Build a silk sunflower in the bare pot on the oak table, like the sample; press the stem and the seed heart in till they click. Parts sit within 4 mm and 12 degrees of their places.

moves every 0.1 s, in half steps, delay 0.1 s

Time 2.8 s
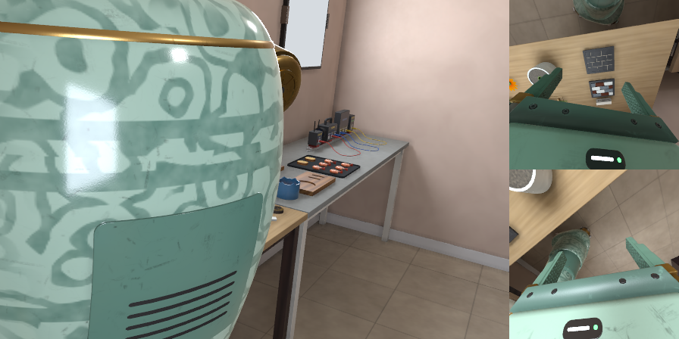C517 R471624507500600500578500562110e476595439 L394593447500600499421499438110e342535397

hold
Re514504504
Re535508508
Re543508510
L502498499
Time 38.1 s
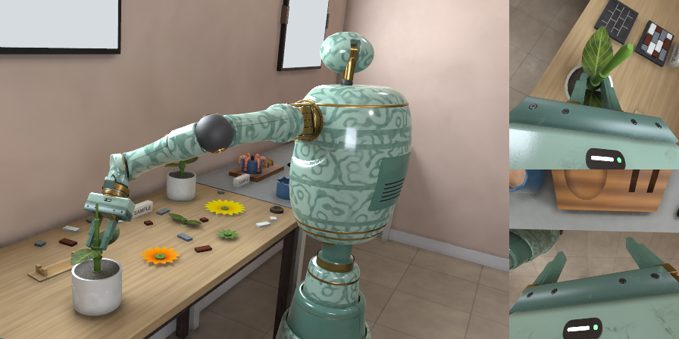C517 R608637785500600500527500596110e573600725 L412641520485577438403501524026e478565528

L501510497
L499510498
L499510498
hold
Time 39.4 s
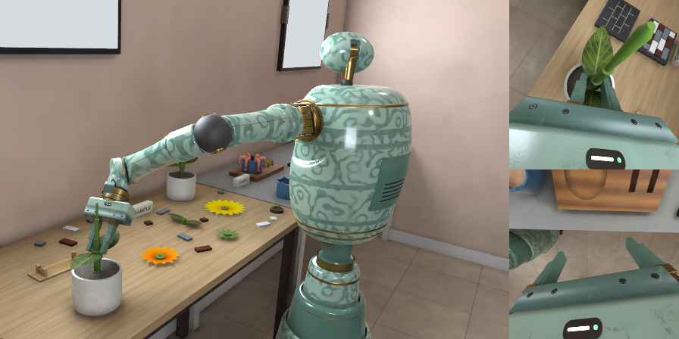C517 R608637785500600500527500596110e573600725 L412643520485577438403501524026e477565529

hold
hold
L500500500500500500517
hold
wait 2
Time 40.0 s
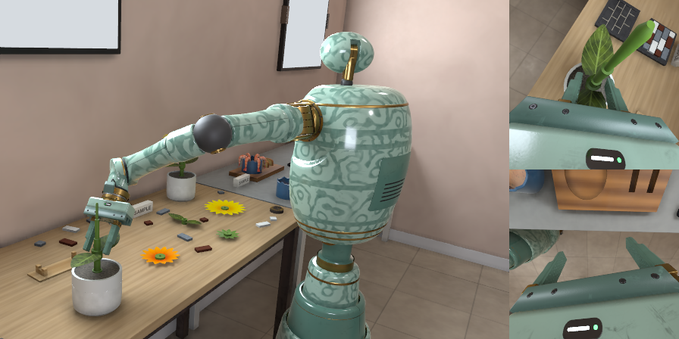C517 R608637785500600500527500596110e573600725 L412643520485577438403501524043e477566529

L501494502
L505480513
L507466528
L511452542500502500500
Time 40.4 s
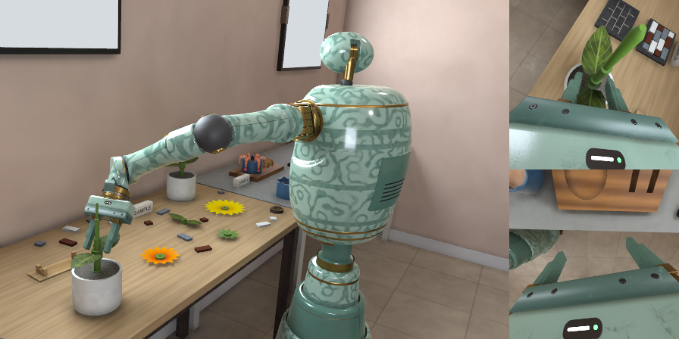C517 R608637785500600500527500596110e573600725 L412642521485577438403501524043e478565528

L516446555502504499500
L523444579502512499500
L531450600503522498504
L534462614505534497500
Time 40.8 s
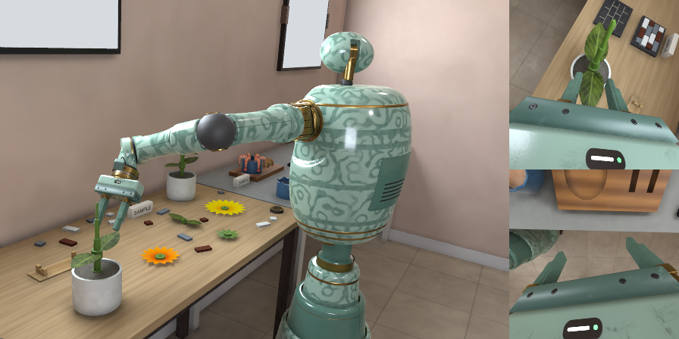C517 R608637785500600500527500596110e573600725 L415630534482577439404500529043e480564527

L537474620505542497503
L539488623505546497500
L540498625506546494500
L541504626506548494500
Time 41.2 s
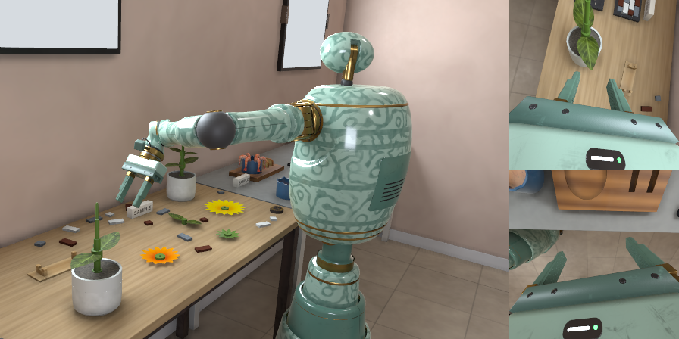C517 R608637785500600500527500596110e573600725 L423624559466579450417500556050e479563528

L541510626506548494500
L543514625505548493500
L543520625505548493500
L545526624505548493500
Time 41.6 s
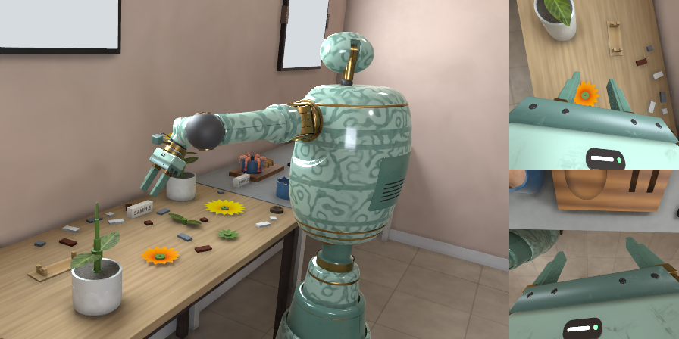C517 R608637785500600500527500596110e573600725 L432626586454583467442501582050e471566535

L544528623505548493500e457522569
L544532623502548492500e456520576
L546536623502550492500e461524580
L546542619502548492500
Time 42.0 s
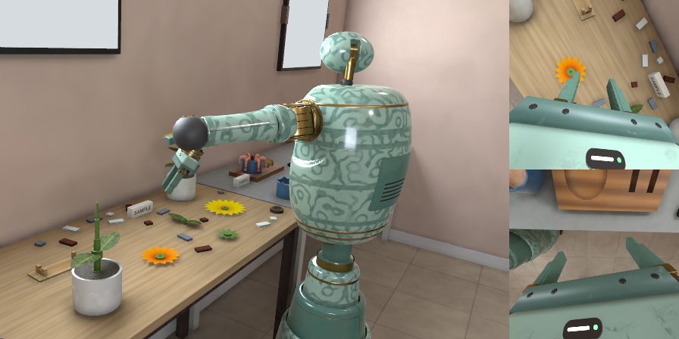C517 R608637785500600500527500596110e573600725 L441632614450586486475501597050e461571551

L542548617502548492500
L541556615502550492500
L538564610500548493500
L533576601500544493500
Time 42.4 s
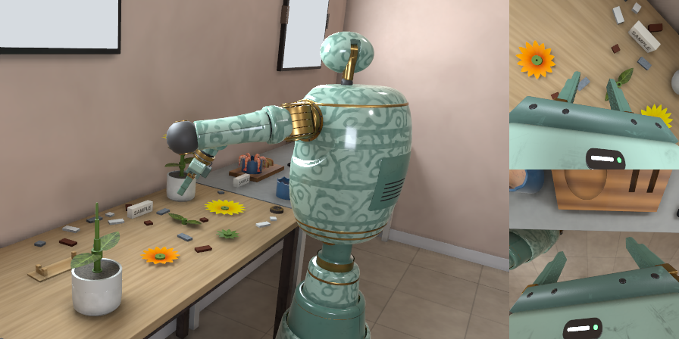C517 R608637785500600500527500596110e573600725 L450642639454589504511501599050e456579569

L525584587501536495500
L514586564501524497500
L503578540501514497500
L498552520
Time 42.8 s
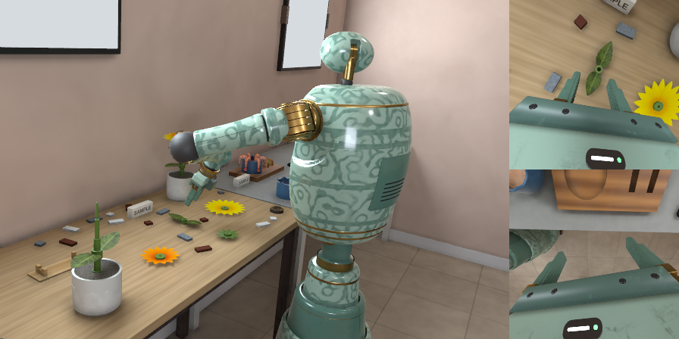C517 R608637785500600500527500596110e573600725 L455660658460590515537501593050e457590584

L498522504
L499506498500502500500
L499502498
hold
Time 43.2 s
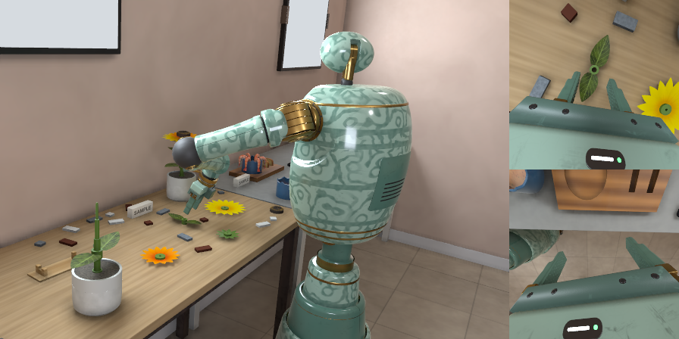C517 R608637785500600500527500596110e573600725 L455667661461591516540501592050e458593586

hold
L500502500
L490518503501504502500
L481536507501508502500
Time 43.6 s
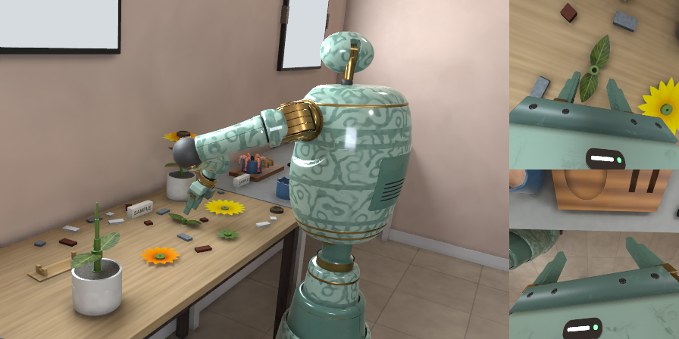C517 R608637785500600500527500596110e573600725 L454668661461591516540501592050e458594586

L479542508500506500500
L483538507
L491524505
L497512502
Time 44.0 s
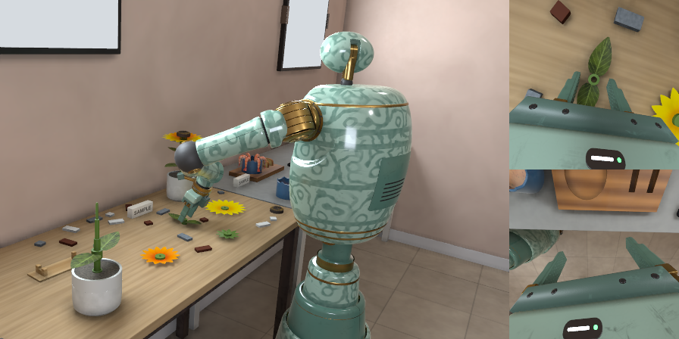C517 R608637785500600500527500596110e573600725 L450676663462591517543501590050e460597588

hold
hold
L499498498500500500465
hold
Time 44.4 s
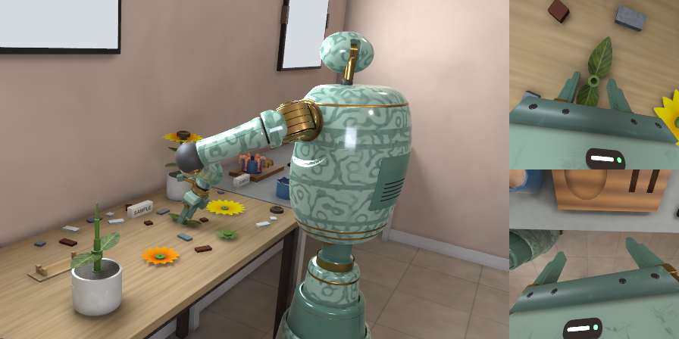C517 R608637785500600500527500596110e573600725 L450677663462591517543501590050e460598589

L500498500
hold
hold
L502500499500500500493
L502500499500500500504
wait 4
R502500499500510500500 L500474500
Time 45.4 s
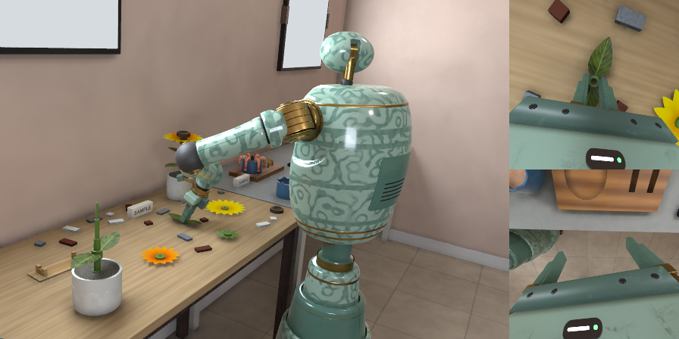C517 R608637785500600500527500596110e573600725 L450677663462591517543501590020e460598589

R503500501500520500500 L499446498e485468490
R503500501500532500500 L497416490
R502502499500542500500 L496394481500498500500
R502502499500546500500 L494384466500494500500
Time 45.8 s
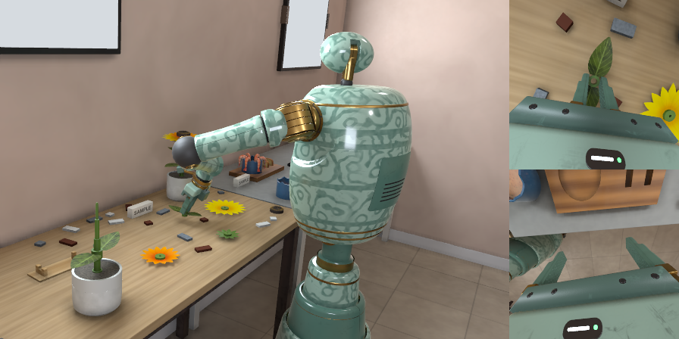C517 R608637786500600500541500591110e574601725 L449666662461591518543501590020e457592586

R502504499500546500500e503506498 L489384449499492498500
R502502499501536502500e496496500 L484392433499492498500
R500500500501524502500 L481400421500490500500
R500500500500512500500 L479410408498490501500
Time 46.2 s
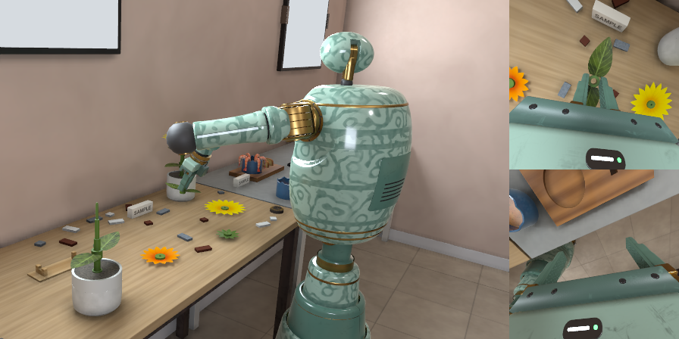C517 R609638785500600500568500573110e574602725 L447642652461591516539500592020e455579573

L477416400497490499500
L476426396499490498500
L475432390500490500500
L475440385500490500500
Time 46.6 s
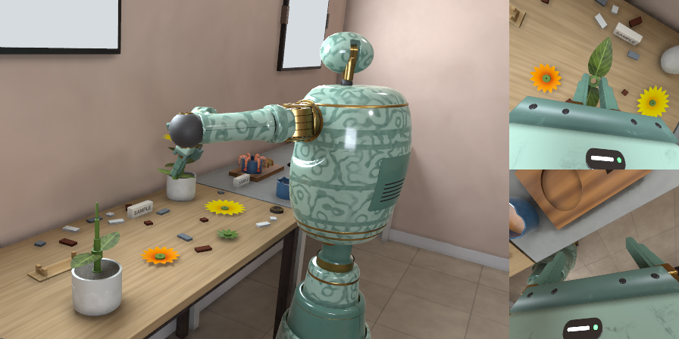C517 R609638786500600500572500570110e575602725 L443624631460591514533500595020e461569552

L474446383499490498500
L473450382497490499500
L472454377498490501500
L472460377500490500500e588498428
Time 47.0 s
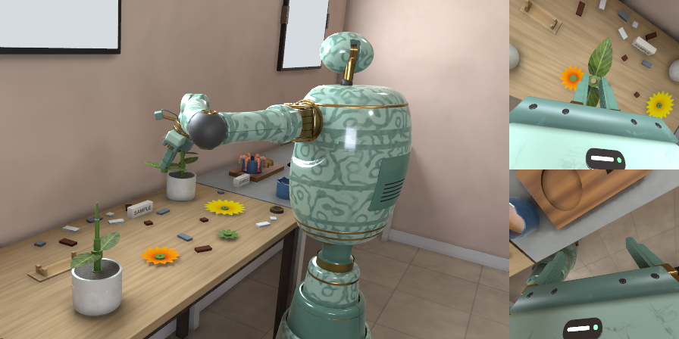C517 R609638786500600500572500570110e575602725 L437611606459591511526500597020e476563530

L472464377500490500500
L473468374500490500500
L473472374497490499500
L473478374497490499500e559508475
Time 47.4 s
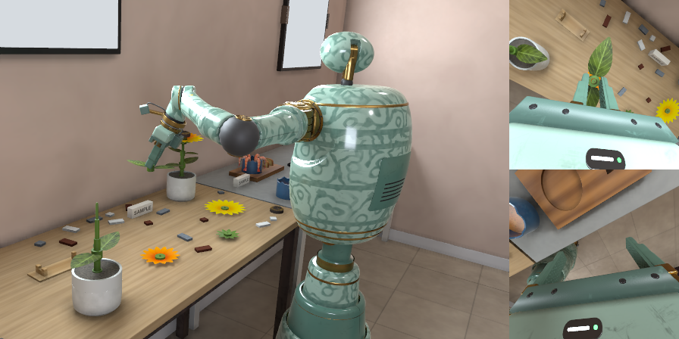C517 R609638786500600500572500570110e575602725 L431604579459591508519499598020e495563516

L472484373498490501500e555518479
L472492373500492500500e548518483
L473500374500492500500e537518488
L476512391498494501500e525522492
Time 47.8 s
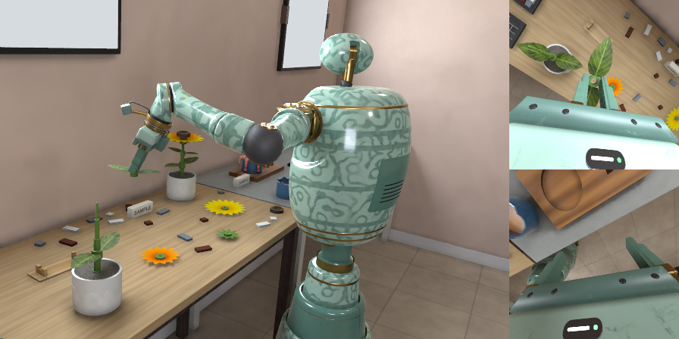C517 R609638786500600500572500570110e574603725 L425600551459591506513500599020e508566511

L481520412
L488518447
L493510476
L499502494
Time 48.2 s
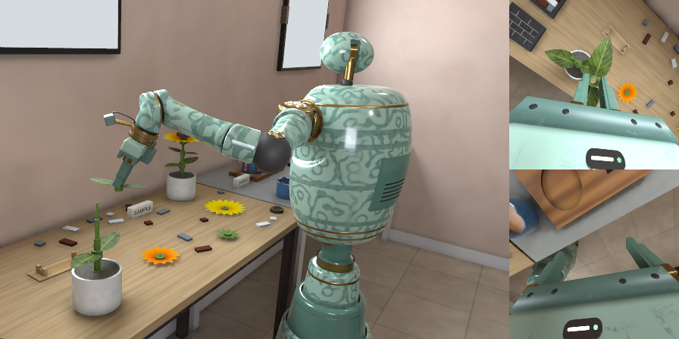C517 R609638785500600500572500570110e575603725 L421604532459591505510500599020e511570510

hold
hold
hold
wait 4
L483498482
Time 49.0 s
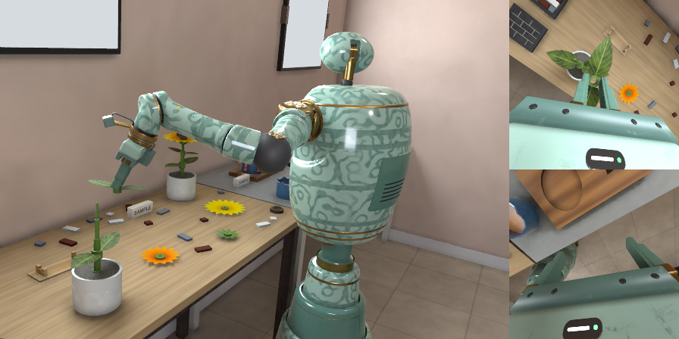C517 R609638786500600500572500570110e575602725 L421604531459591504510500600020e511570510

L463500461
L457506453
L461512458e471512510
L475520473
